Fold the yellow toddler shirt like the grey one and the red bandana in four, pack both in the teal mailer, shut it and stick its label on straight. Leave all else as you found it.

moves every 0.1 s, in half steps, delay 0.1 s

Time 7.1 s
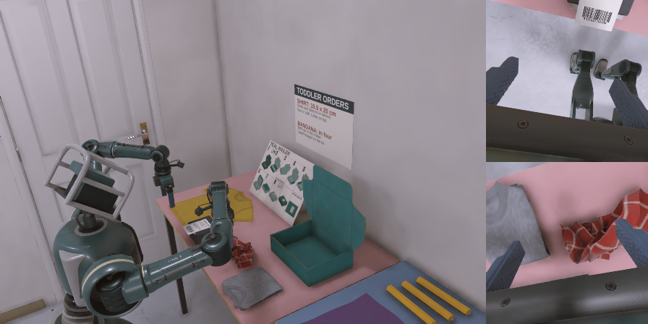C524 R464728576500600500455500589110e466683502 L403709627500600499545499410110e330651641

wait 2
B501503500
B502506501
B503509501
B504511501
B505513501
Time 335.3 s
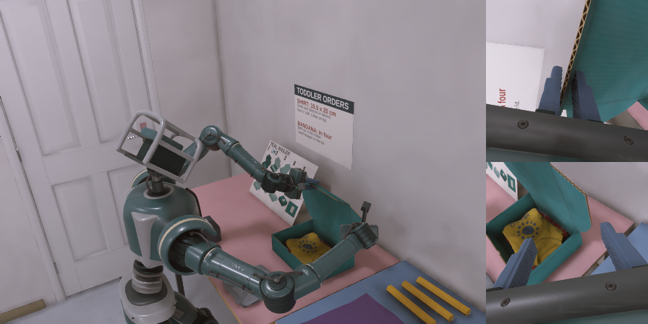C524 R580700539512550586599500487077e510685453 L558688602584531544473595486014e460639622

hold
hold
L500500500
hold
L503502501
hold
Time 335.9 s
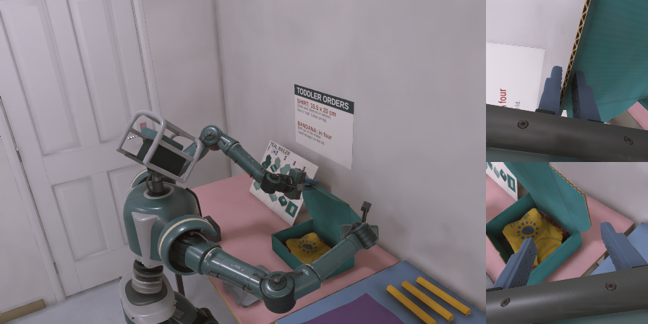C524 R580700539512550586599500487077e510685453 L558688602584531544472595486014e460638622

hold
L500504500502500495500
L500504500505500490500
L500506500508500487500
L500506500507500485500
L500506500507500485500
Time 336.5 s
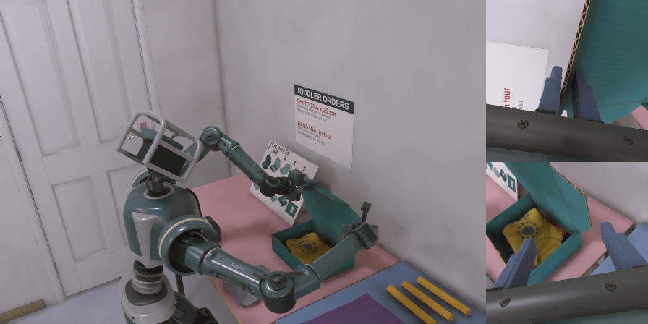C524 R580700539512550586599500487077e510685453 L558688601586523545480597490014e461640621

L500506500509500484500e512520498
L500506500509500484500e515530507
L500506500509500484500e517536511
L501506502510500481500e517538511
L501506502510500481500
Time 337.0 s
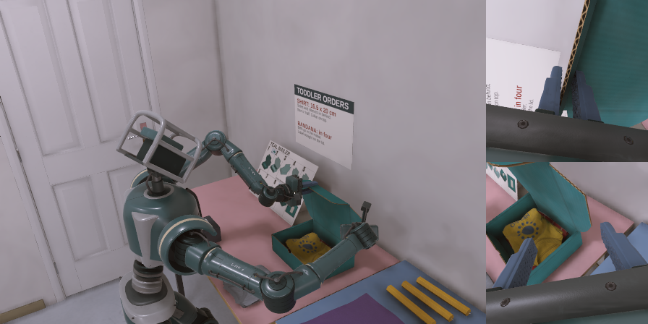C524 R580700539512550586599500487077e510685453 L558689601589508546493600497014e463645622

L501506502510498481500e514534504
L500506500510498481500e515544507
L503506501510500480500e514546510
L503506501510500480500e513546508
L501506502510500481500e512546509
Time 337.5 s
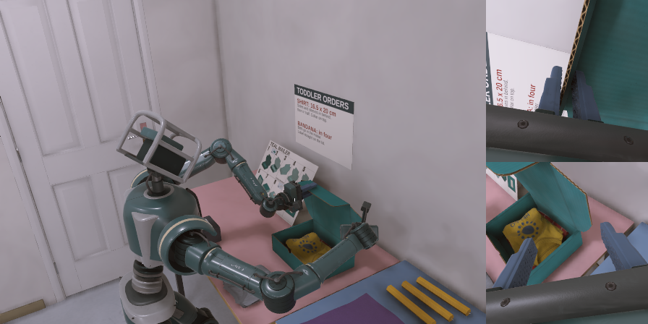C524 R580700539512550586599500487077e510685453 L558690601588486545512599507014e468657624

L501506502510500481500e511548507
L503506501510500480500
L503506501510500480500e509540497
L503504501510500481500e507544502
L503504501510498481500e504548505
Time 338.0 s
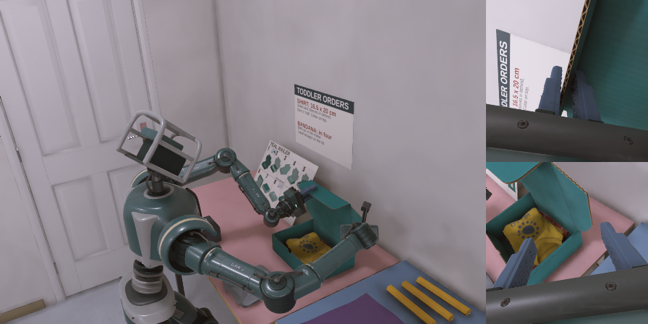C524 R580700539512550586599500487077e510685453 L558691601584467543529594515014e470669625

L503504503510498481500e503546503
L501504504510500481500e504546501
L501504502510500481500
Re500502500 L503504501509500484500e502534493
L503504501507500485500
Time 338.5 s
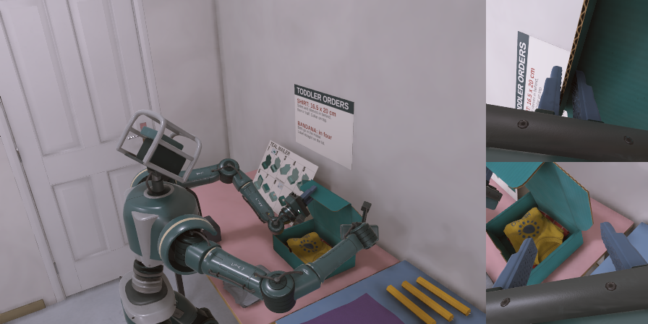C524 R580700539512550586599500487077e510685453 L558692602578451540543587523014e471678625

L503502503507500485500e502534493
L503502501508500487500
L501502502507500489500
L500500500504500492500e501518496
hold
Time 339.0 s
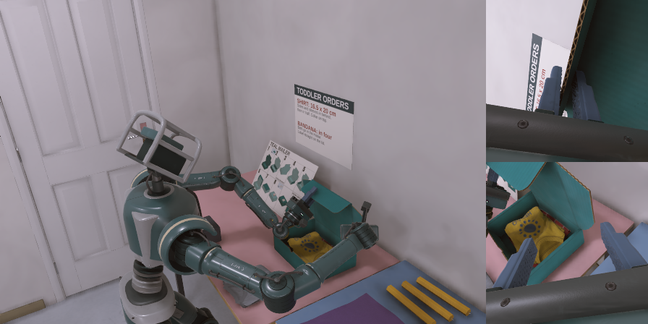C524 R580700539512550586599500487077e510685453 L559693602571439536554579528015e471686623

hold
L500500500502500499500
hold
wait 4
L499500498499500503503
L497498499498500505507e499500509
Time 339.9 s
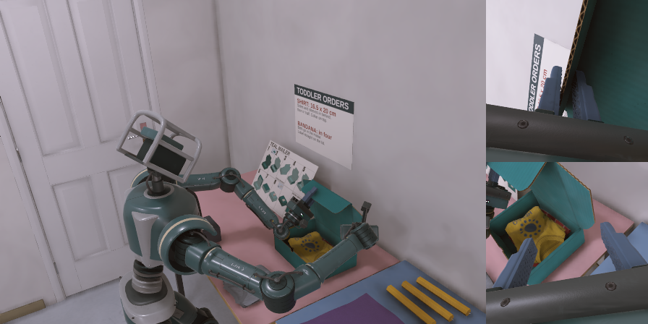C524 R580700539512550586599500487077e510685453 L559693602571439536554579528015e471686623

L497498499496500508500e496498514
L498502501495500510505
L497502499493498511500
L497500499493498511506
L497498499494500513500
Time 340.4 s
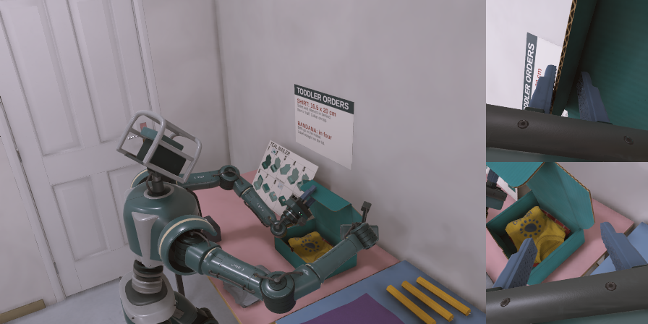C524 R580700539512550586599500487077e510685453 L558693602575446539547584525027e470685626

L496498499492500513508
L495498498493500515500
L494498496491500516508
L492498496489500517500
L492496496491500518508
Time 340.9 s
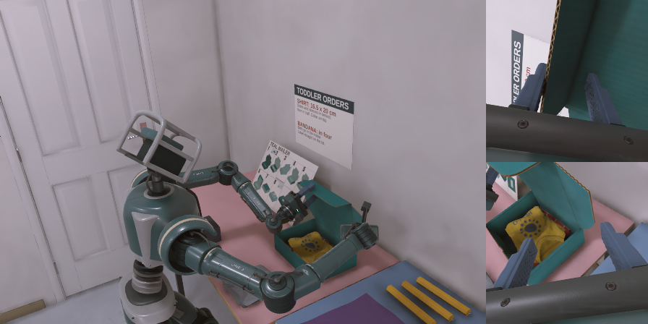C524 R580700539512550586599500487077e510685453 L557692601582462543534593518049e469680631

L494494496491500518500
L494494496491500516507
L492496496491500516500
L492494496493500515506e498480505
L494494496494500513500
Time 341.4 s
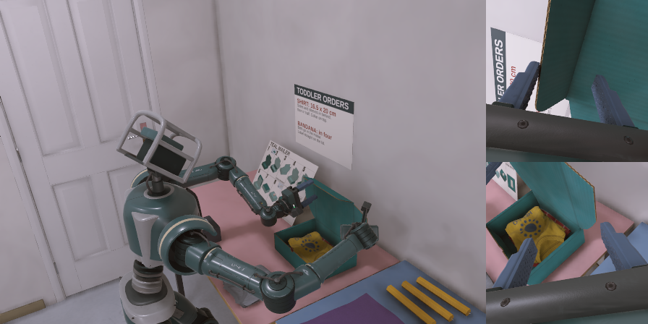C524 R580700539512550586599500487077e510685453 L555691600587480546518598509069e467676634

L494496496493500511500
hold
hold
L500500500
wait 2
R501500502500502500500 L492500503508504504500
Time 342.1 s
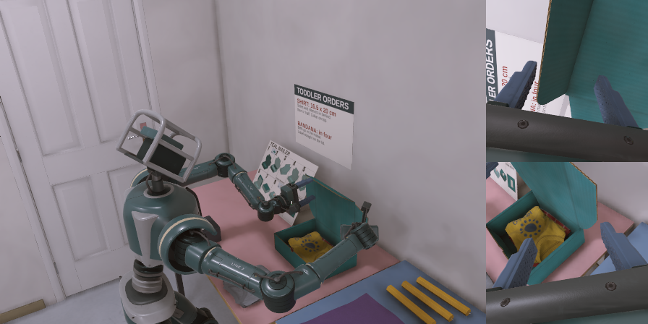C524 R580700539512550586599500487077e510685453 L554690599588487546512599506070e467674635

R502500506502504499500 L485502505513506508500
R503500508502504499500 L481502507515506507500
R504500505502504499497 L482502504517506507500
R504500505502504499500 L483502506518508509500
R505500507502504499500 L481502507518508509500
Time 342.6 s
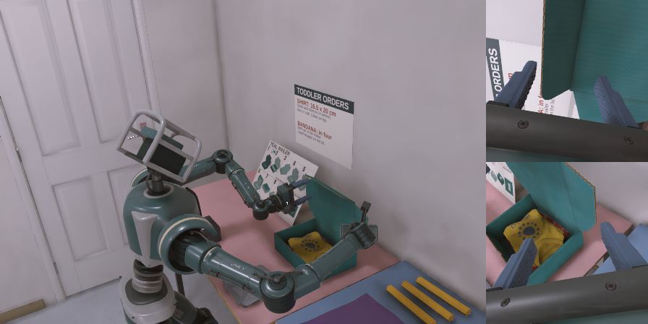C524 R581700540515548586599500483074e509685453 L550691600591487540506598519070e464670641

R503500508502506499500 L482504509518508509500
R503500508502506499500 L482502510520508510500
R505500507502506499500 L482502510520508510500e479468520
R505500507504506499500 L483502512520508510500
R505500507504504499500 L486504514523510511500
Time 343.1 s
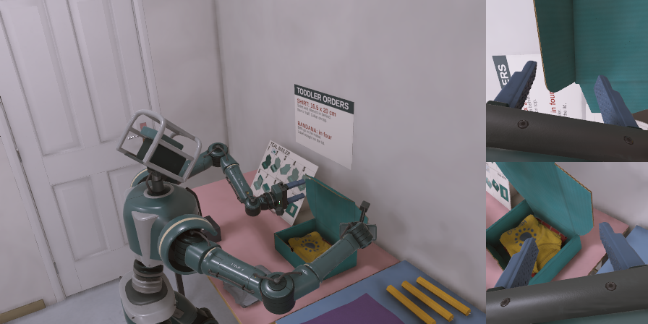C524 R581700542519547586598499479074e509686453 L545691603594488531501594535070e460665645

R505500507502506499500 L488504515523510511500
R503500509502506499500 L490506519523510511500
R503500508502506499500 L490504520525510510500
R505500507502506499500 L491504522526510512500
R505500507504506499500 L492506524526512514500
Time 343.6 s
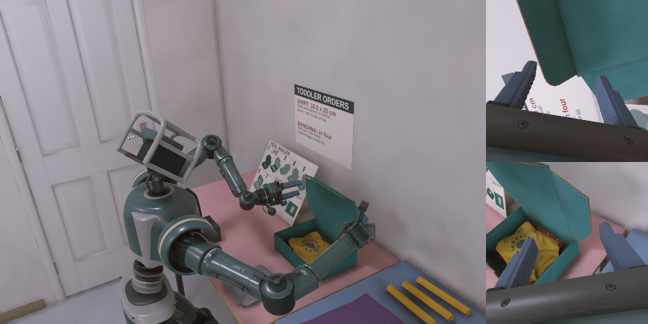C524 R582700544524545586596499474074e509686453 L542692607598492519496583555070e453658651

R503500509504506499500 L490506527528512513500
R505500509502506499500 L490506527527512512500e461492533
R505500507502506499500 L490506527527512512500e458502538
R503500508502506499500 L491508529528512513500e457502534
R505502507502506499500 L493506528528512513500e458500530
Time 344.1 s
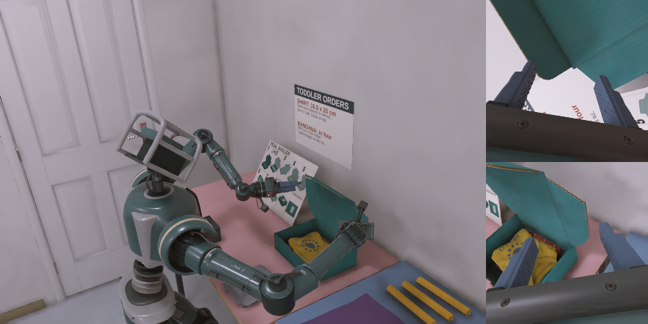C524 R584700546530542586595499468074e509686453 L539694615600501506494563577070e440654661

R505500509504506499500 L493506528528512513500e459500527
R505500509504506499500 L495506529528512513500e462500524
R503500509502506499500 L497508527528512513500e463498522
R503500509502506499500 L498506524528512513500e471494513
R505500509504506499497 L499508522528512513500e475492509
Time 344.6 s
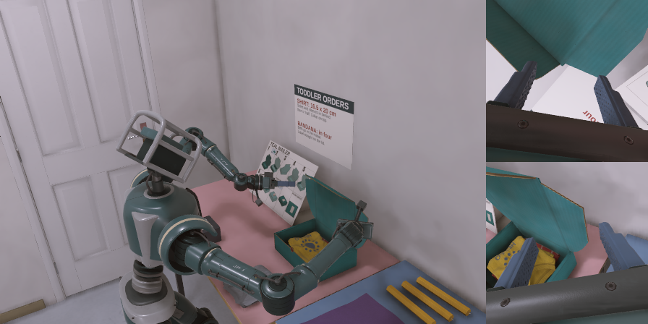C524 R585700549535540585593499462074e509687453 L538696623599514497497539592070e430654667

R505500509504506499500 L504506522525510510500e482496509
R505500509502506499500 L506508523520508510500e487500507
R505500509502508499500 L511508524519508510500e492500503
R503500508504508499500 L515506524518508509500e497498499
R503498508504506499500 L519506523520508508500e504488494
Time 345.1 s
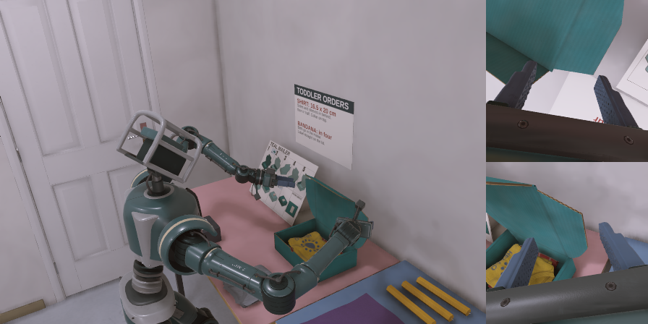C524 R586701551540537584590499457071e510686454 L539698629597524493503520598070e427653668

R505500509502506499497 L521508522520508508497
R506500511502506499500 L522508520518508509500
R506500511504506499500 L521508518516506509500
R506502511 L520506514513504506500
R506502511500502500500 L519506510
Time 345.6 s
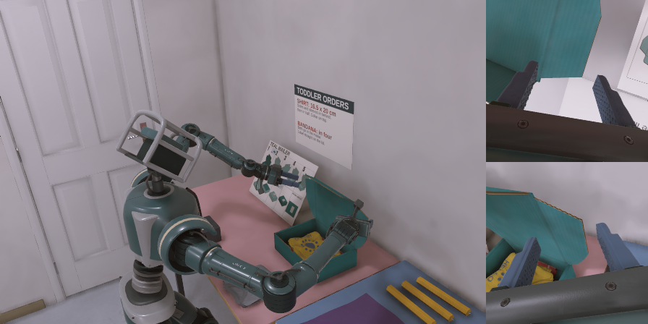C524 R588700553546534582587500452068e510686454 L545700635594533490509503600067e430649665

R507502513500502500500 L517510507503500501500
R507504514 L518508504
R509506514 L518506502
R509506514 L518506502
R510506516 L519506500
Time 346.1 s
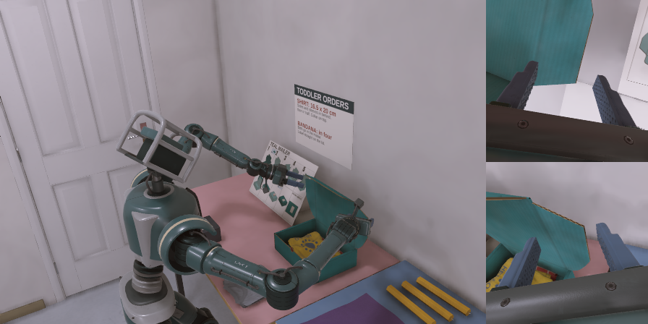C524 R589701557547534582587500451068e512686457 L550702636593535491510500600067e434650663

R510508516 L518506498
R510508516 L518506498
R508508516 L516508497
R510508516 L515506495
R510508516 L516506492
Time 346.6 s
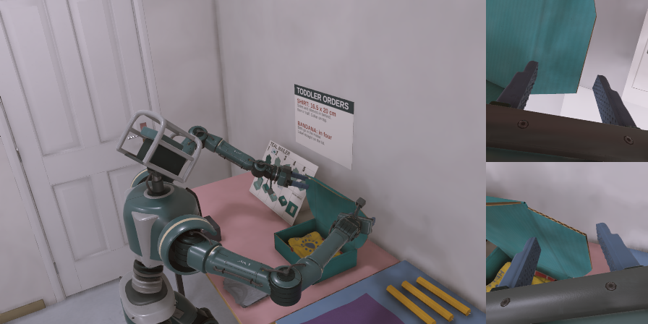C524 R592703562547534582587500451068e515688463 L555704636593535491510500600067e439652661

R510508516 L516506492
R507508514 L514504493
hold
R501502502 L501500497
hold
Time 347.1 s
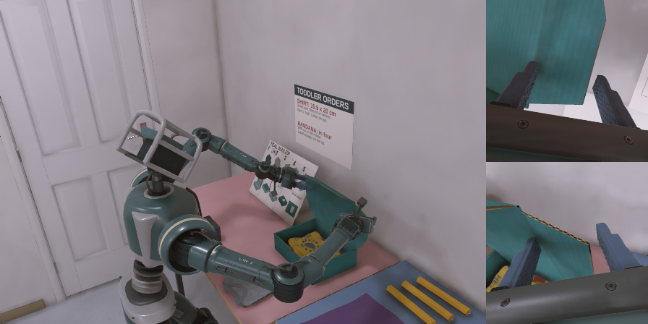C524 R594705565547534582587500451068e517688466 L559705634593535491510500600067e442653659

hold
R500500500500500500491 L501502497500502500492
R500502500500500500485 L501502497500502500486
L499502498
R497502499501500502492 L499502498500500500493
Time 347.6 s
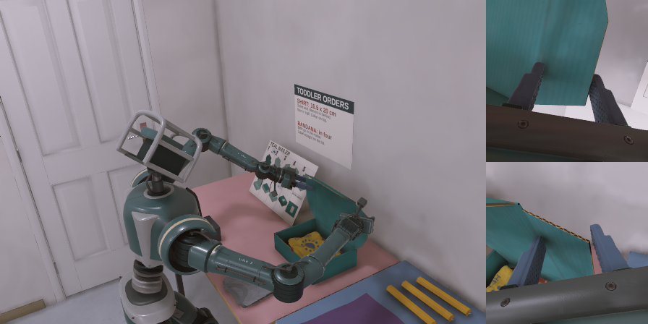C524 R594706565547534582587500451053e517689466 L559705634593534490511500599053e442654660

R497502499 L499502498
R496504501500500500495 L499500496500500500495
R496504499 L496500495
R492504501500500500494 L495502493500500500495
R494504500 L495502493
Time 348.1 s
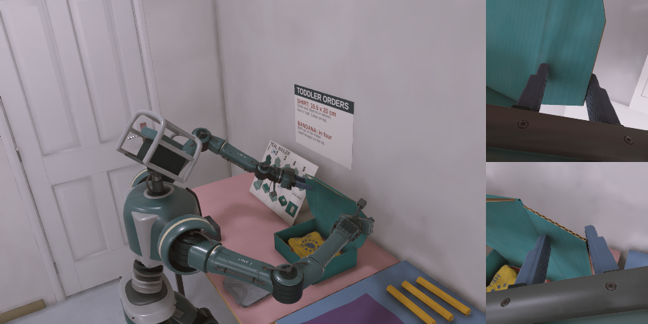C524 R594706564547534581587500450039e516689465 L558705634594534491510500600039e442654660

R492504501499498503493 L492502490500502500492
R489504500 L490502491
R487504498500498500495 L490502489498502501496
R489502498 L490500491
R489502498501500502495 L490500491498502501494
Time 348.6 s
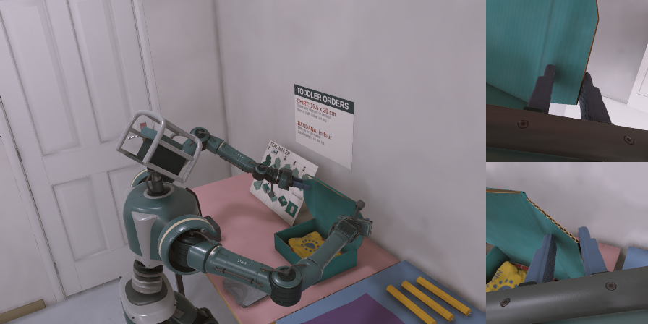C524 R591706562547534582587500451028e515688462 L555706633594534491510500600029e440653661

R489502498 L490500491
R489504498500500500496 L491502493500500500496
R489502498 L493500492
R489502498500500500496 L492502490500500500496
R489502500 L492502490
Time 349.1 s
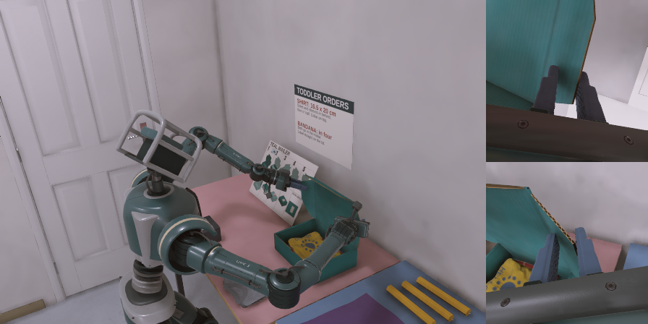C524 R588706561547534582587500450019e514688460 L552706631594534490511500599019e438653662

R489502498500500500496 L490502491500500500496
R487502498 L492500488
R489502498501500502497 L492500490498500501497
R487502500 L492500488
R487502500 L492500490
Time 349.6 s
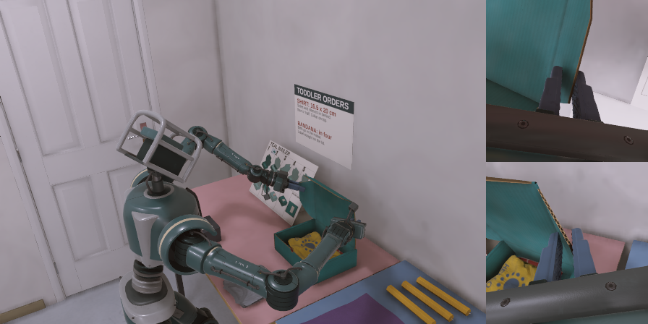C524 R585706560546534582587500451014e512687457 L550706629593534490511500599014e437652662

R485502501 L493500487
R484502503500500500504 L495502485500500500504
R483502506 L493502481
R483502506500500500505 L493502481500500500504
R482502509 L495502480
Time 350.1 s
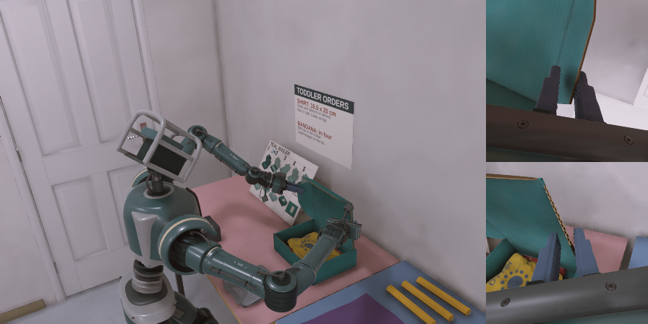C524 R581707560547534582587500450020e511686455 L548707626594534491510500599020e437651662

R484502508 L495502480
R484502508 L495502480
R485502505500498500504 L498502482500502500504
R486500507 L498502484
R487500507500498500500 L497502484500504500500
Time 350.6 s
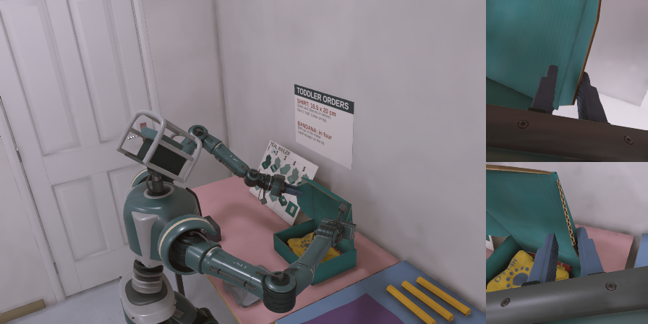C524 R577708562546534582587500451024e510686454 L546707621594534490510500599024e439650661

R486502507500496500500 L497502484
R484502510500494500504 L497502484500504500504
R486500509 L498502482500506500500
R486500509500496500500 L498502482
R486502509500496500500 L498502484498506501500
